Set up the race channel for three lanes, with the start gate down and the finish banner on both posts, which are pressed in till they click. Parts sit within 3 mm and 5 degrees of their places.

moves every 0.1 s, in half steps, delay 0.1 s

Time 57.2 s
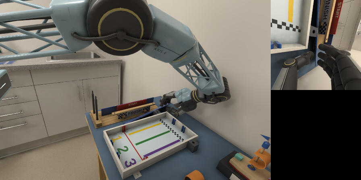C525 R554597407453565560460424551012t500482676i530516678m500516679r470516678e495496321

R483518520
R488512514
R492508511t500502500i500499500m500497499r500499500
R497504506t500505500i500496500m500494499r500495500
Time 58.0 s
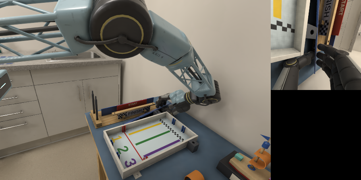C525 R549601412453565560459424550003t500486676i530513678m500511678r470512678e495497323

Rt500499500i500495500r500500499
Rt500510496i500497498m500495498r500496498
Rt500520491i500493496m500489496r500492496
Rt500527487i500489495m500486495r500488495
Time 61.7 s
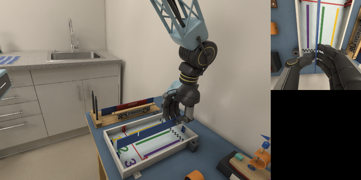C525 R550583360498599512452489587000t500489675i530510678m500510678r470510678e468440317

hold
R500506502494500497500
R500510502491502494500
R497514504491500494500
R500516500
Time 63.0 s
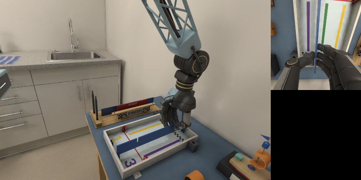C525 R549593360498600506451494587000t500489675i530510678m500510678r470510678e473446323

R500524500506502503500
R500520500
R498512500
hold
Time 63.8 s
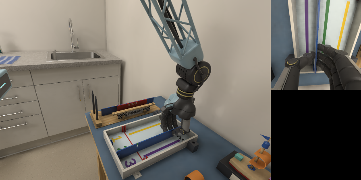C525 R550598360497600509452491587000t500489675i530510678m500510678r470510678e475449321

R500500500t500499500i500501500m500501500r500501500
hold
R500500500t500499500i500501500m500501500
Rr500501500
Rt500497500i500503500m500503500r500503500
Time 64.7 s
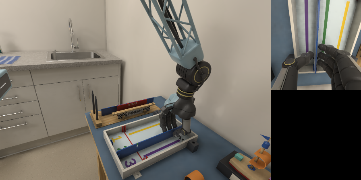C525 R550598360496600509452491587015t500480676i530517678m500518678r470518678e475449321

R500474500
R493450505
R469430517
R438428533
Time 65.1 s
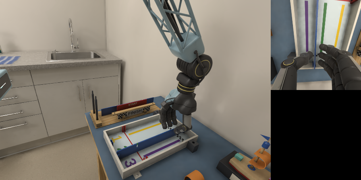C525 R549592361497600509452491587018t500478676i530519678m500519678r470519678e473446321

R407448550
R389476561t500503500i500498500m500498500r500497500
R380496566t500501500i500499500m500499500r500499500
R380498566502500502500t500507498i500497499m500497499r500496499
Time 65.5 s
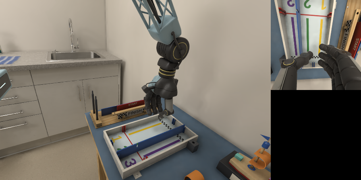C525 R530583371497600509452491587016t500479676i530518678m500518678r470518678e461432325

R380498566t500502500i500498500m500498500r500498500
R380500566t500503499r500498499e451466543
R380500566t500507498i500496499m500496499r500496499e450468547
R380500566t500499500i500501500m500501500r500501500e450472545
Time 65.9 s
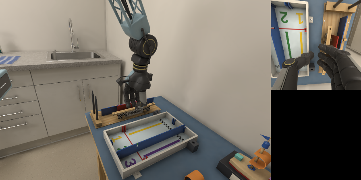C525 R505583384497600509453490587011t500483675i530516678m500516678r470516678e451424332

R382506564t500503499i500498499m500498499r500498500e457478544
R391514560t500498502i500500501m500500501r500500501e464486545
R418524544t500501500i500499500m500499500r500499500e483498540
R449532526t500505498i500497499m500497499r500498499e501510531
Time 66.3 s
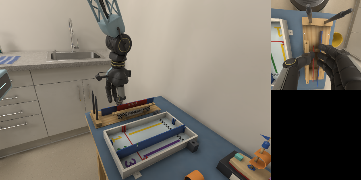C525 R482584397497600509452490587008t500484675i530515678m500515678r470515678e441419342

R478530511502500502500t500499500i500500501m500500501r500501500e511514518
R493518505i500500501m500501500
R500508502t500496502m500501501r500501501
hold
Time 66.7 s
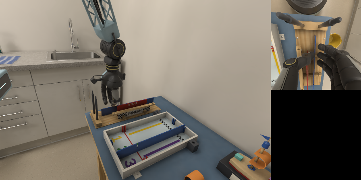C525 R477589399496599510453490587007t500485675i530515678m500515678r470515678e442421347

hold
R500500498
hold
hold
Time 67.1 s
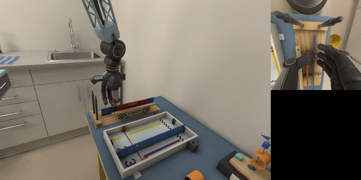C525 R477590399496599510453489587009t500483676i530515678m500515678r470515678e442421347

hold
R498514498500500502500
R500528498500498502500
R500536498
R500532500t500502500i500497500m500497500r500498500
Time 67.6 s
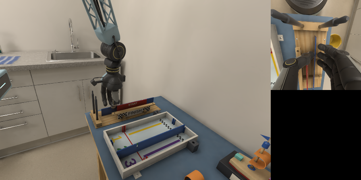C525 R477593399495599509452489587009t500483676i530515678m500515678r470515678e445423348

R498524500t500505500i500494500m500494500r500495500
R500514500t500506500r500495500
R500506500t500506500i500494500m500494500r500494500
Rt500504498i500497499m500497499r500498499
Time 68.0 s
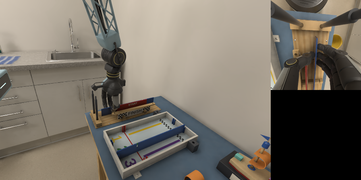C525 R477598399495599509452489587002t500486676i530511679m500511679r470511678e448426350

Rt500513494i500492496m500493496r500494497
Rt500521489i500488494m500488494r500490495
Rt500523487i500487494m500487494r500488495
Rt500524487i500486494m500487494r500488495
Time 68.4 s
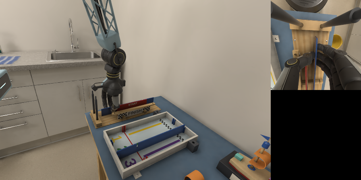C525 R477598399495599510452489587000t500488676i530509678m500509678r470510678e448426350

R500488498t500523488
R500470498
R500442500
R500418500500502498500
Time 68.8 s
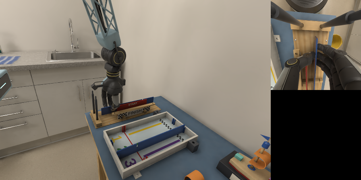C525 R477596399495599510452489587000t500488675i530509678m500509678r470510678e446425349

R499410508500522500500
R493420519500556500500
R499446530500584502500
R508474536500596502500
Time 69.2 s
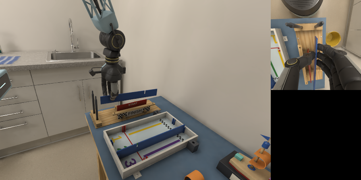C525 R477579400497599510468489594000t500488675i530509678m500509678r470510678e434415345

R527494535500598502500
R543500533500598500500
R556498529500600500500
R573498522502604500500
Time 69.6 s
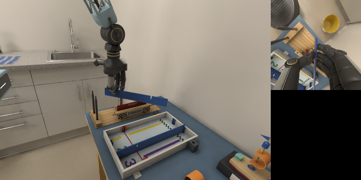C525 R482576407503599510535490593000t500488675i530509678m500509678r470510678e427414355

R589498512502606500500e493530570
R604498498502608498500e501536571
R612498485500606498500
R619498464500606498500
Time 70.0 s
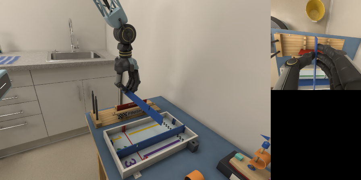C525 R499576410508599507589490545000t500488675i530509678m500509678r470510678e426420368

R622500447500606498500
R619500428500608498500
R616502411500606498500
R608510394500606498500
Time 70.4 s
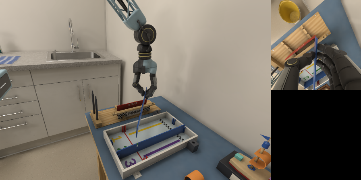C525 R523576400510599499595490472000t500488675i530509678m500509678r470510678e432430379

R594520392500598498500
R567534408501576496500
R541538436501550496500
R518530466500524498500
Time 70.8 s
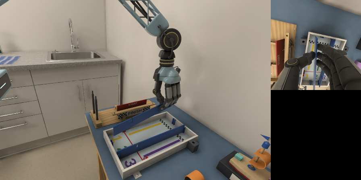C525 R542580380508599493557490419000t500488675i530509678m500509678r470510678e443442382

R506520489498508500500
R500510498
R498506500
R498502500500500498500
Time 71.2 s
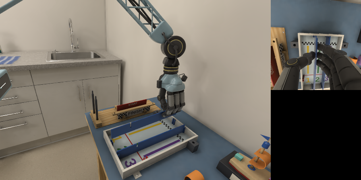C525 R545584375508599492547489413000t500488675i530509678m500509678r470510678e447446383

hold
hold
R500500500
hold
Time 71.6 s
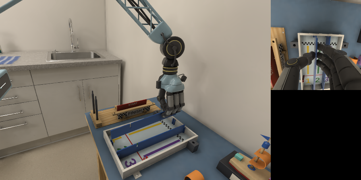C525 R545585375509599492547489413000t500488675i530509678m500509678r470510678e446445383

hold
R500508500498500502500
R502516498
R502522500498502502500
R500520498
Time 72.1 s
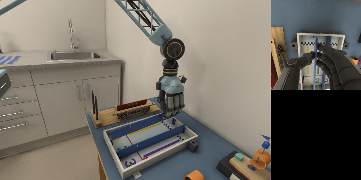C525 R545587375508599491547488413000t500488675i530509678m500509678r470510678e447447384

R496518497
R496516497500500502500
R498520500497500504500
R502528502497500508500
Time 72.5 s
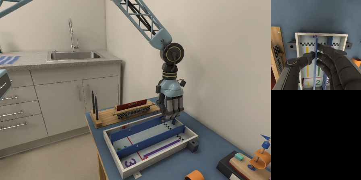C525 R544591375507599491547489412000t500488675i530509678m500509678r470510678e449449385

R504534503501500508500
R504532501505500505500
R502524500506500503500
R500518500
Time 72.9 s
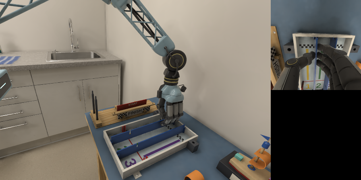C525 R545597375503600491547491412000t500488675i530509678m500509678r470510678e453454385

hold
R498506500
hold
hold
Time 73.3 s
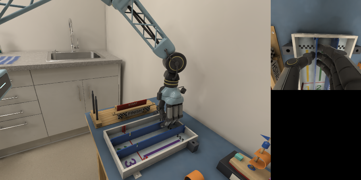C525 R545599375502600492547492412000t500488675i530509678m500509678r470510678e454455384

R500502502t500517492i500490496m500490496r500490496
R500500502t500506498i500496499m500497499r500497499
Rt500499500i500501500m500501500r500501500
hold
Rm500501500r500501500
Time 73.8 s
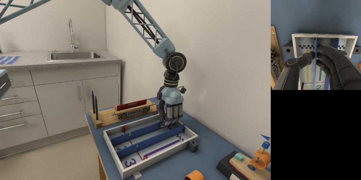C525 R545599375502600492547492412000t500487676i530510679m500510678r470511678e454455384

Rt500500499i500501500
Rt500497500i500503500m500503500r500503500
Rt500493500i500509500m500508500r500507500
Rt500491500r500507500
Rt500495500
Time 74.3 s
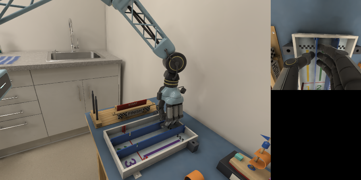C525 R545599375502600492547492412007t500484676i530514678m500514678r470514678e454455384

Ri500502500
R500492498
R500470498e488484500
R493446503500490500500e474466496
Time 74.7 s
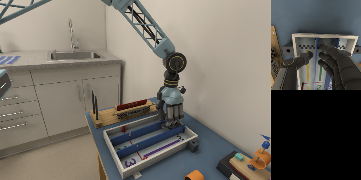C525 R545598375502600492547492412018t500479676i530519678m500519678r470519678e454455384

R480424513500462500500e460440483
R467422519500434500500e454424468
R455446525500410500500e458424461
R447476530498398500500t500502500i500497500m500497500r500497500
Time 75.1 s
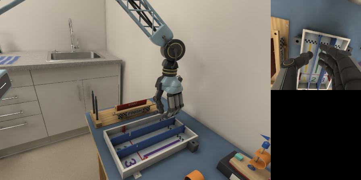C525 R540584378505600494572492431018t500479676i530519678m500519678r470519678e445440379

R446494532498392500500t500501500i500499500m500499500r500499500
R444494532500392500500t500506498i500496499m500496499r500496499
R446494532500392500500t500501501i500497500m500497500r500497500
R446494532500392500500t500501500i500498500m500499500r500499500
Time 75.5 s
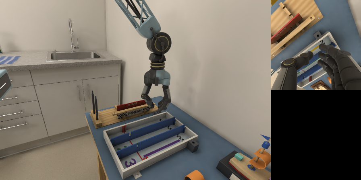C525 R529582385509600498600491500012t500481675i530517678m500517678r470517678e441430368

R446494532500392500500t500506498i500496499m500496499r500496499
R447494530502392500500t500501500i500499500m500499500r500499500
R449494530502392500500t500503499i500498499m500498499r500498499
R448494532502392500500t500498501i500501500m500501500r500501500
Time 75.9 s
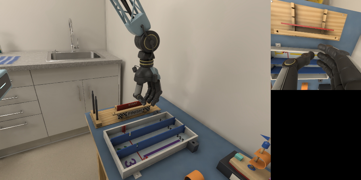C525 R520580391509599505578490562007t500484675i530514678m500514678r470514678e441425359

R446494532502392502500t500499501
R448496532502392502500
R451498531502392502500
R453504529502400502500
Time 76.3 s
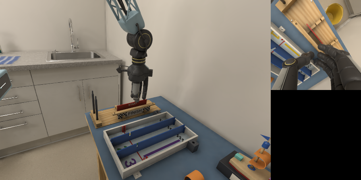C525 R509579397503599510513489599009t500483676i530515678m500515678r470515678e444422347

R462516524502420502500
R473526518502444502500e525520496
R486528510500470502500e519518505
R495518503500488500500e511512506
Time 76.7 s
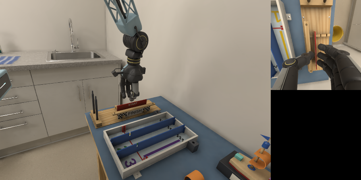C525 R501582402496599511456488589009t500483676i530515678m500515678r470515678e449425343

R500510500
R500506498
hold
hold
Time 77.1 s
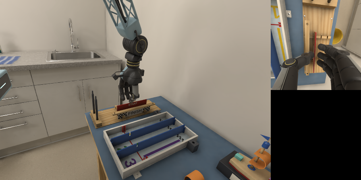C525 R500585403495599511451488587009t500483676i530515678m500515678r470515678e450427343

R500500500
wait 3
R500512500500502502500
R500526502
R502534502
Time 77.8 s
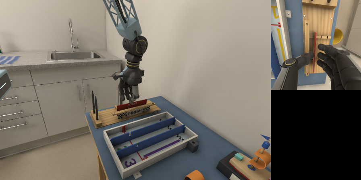C525 R500585403495599511452488587009t500483676i530515678m500515678r470515678e451427344

R500530502502500500500t500501500i500499500m500499500r500499500
R500522500t500505500i500496500m500496500r500496500
R500514500
R500506500t500505500i500496500m500496500r500496500
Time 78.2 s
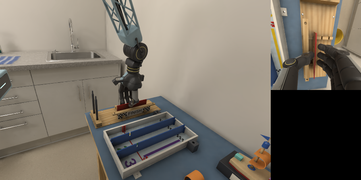C525 R500592403494599511453487587007t500484676i530514678m500514678r470514678e455431345

Rt500500501i500496500m500496500r500496500
Rt500499500i500496500m500496500r500501500
Rt500506497i500498499m500499499r500498499
R500498500t500516492i500495497m500495497r500494497
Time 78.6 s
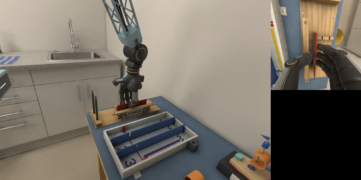C525 R500592403494599511453487587002t500485677i530510678m500510678r470511678e455431345

R500480500t500524488i500491495m500491495r500489495
R500456498t500524488i500489495m500489495r500488495
R500426490502508500500
R500408476502520500500
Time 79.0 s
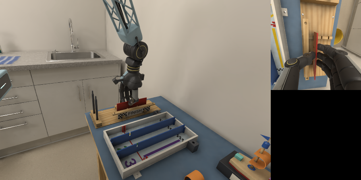C525 R500588403494599511453487587000t500489675i530510677m500510677r470510677e453429344

R499412445502546500500t500522489
R495430416500572498500
R497460392500592498500
R500482385501600496500
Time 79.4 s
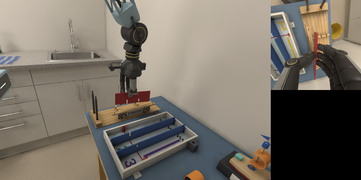C525 R500572393499599513480487597000t500489675i530510677m500510677r470510677e440417336

R505498379499602496500
R507502382498602498500
R508510384496600497500
R514522389496594497500
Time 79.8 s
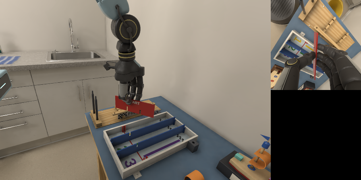C525 R501570369510599510549486586000t500489675i530510677m500510677r470510677e428410334

R511534417496570497500
R509540445496546499500
R504534474496522499500
R503522492498508500500
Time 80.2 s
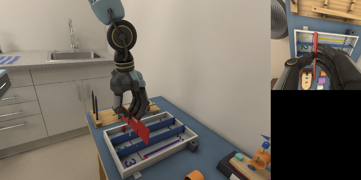C525 R503576351514599503585486551000t500489675i530510677m500510677r470510677e429411338

R500510500
R500506500
R500504500
hold
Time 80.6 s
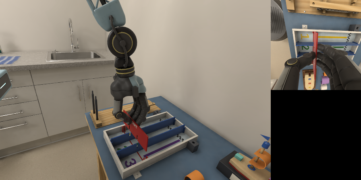C525 R503579350514599501587487548000t500489675i530510677m500510677r470510677e432412339

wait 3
R500500500
hold
hold
R500512498501500496500
R501524496501500494500
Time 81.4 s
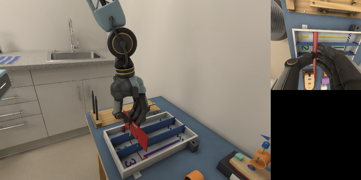C525 R503579350515599501587486548000t500489675i530510677m500510677r470510677e432413340

R499530496
R498526500500500498500
R498516502
R497510504
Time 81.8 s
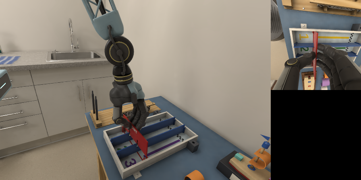C525 R503585350517598502586484548000t500489675i530510677m500510677r470510677e435415340

R500506498506500503500e513504482
R503510494511500506500e523506459
R505516493e526510462
R503518496e524510479
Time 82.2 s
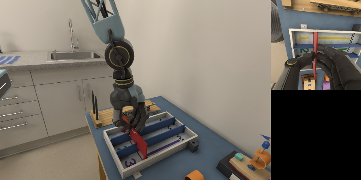C525 R504587349515599506587484547000t500489675i530510677m500510677r470510677e438416337

R500512502e513506494
Re507502497
hold
hold
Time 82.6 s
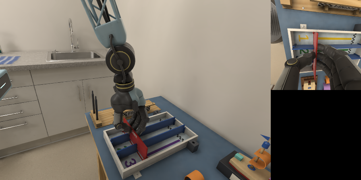C525 R504589349515599506587484547000t500489675i530510677m500510677r470510677e441417335

R500510498502500500500
R500520498
R501522496t500521489i500488495m500488495r500488495
R500516500
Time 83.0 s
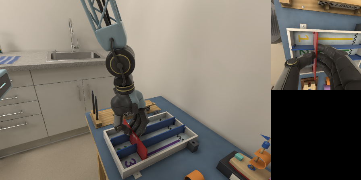C525 R504591349515599507587484547000t500489675i530510677m500510677r470510677e443418333

R500510500
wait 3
R500500500t500511496i500494498m500494498r500494498
Rt500499500i500499500m500499500r500499500
Ri500501500m500501500r500501500
hold
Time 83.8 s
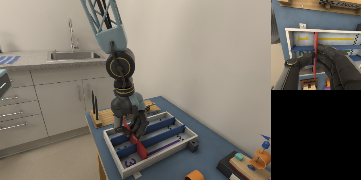C525 R504593349515599507587484547000t500487676i530510678m500511678r470511678e445420333

Rt500500499i500501500m500501500r500501500
Rt500499500i500501500m500501500r500501500
Rt500495500i500505500m500505500r500505500
Rt500490500i500509500m500510500r500510500
Rt500487500i500512500m500512500r500512500
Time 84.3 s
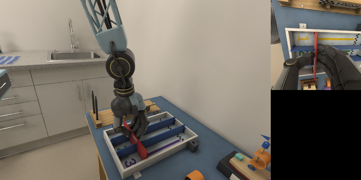C525 R504593349515599507587484547005t500485675i530513678m500513678r470513678e445420333

Rr500508500
Rt500494500
hold
R500490500
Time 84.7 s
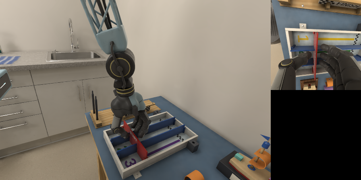C525 R504593349515599507587484547028t500474675i530524678m500524678r470524678e445420333

R500470500
R489446506r500501500
R466426523500500502500
R441418541
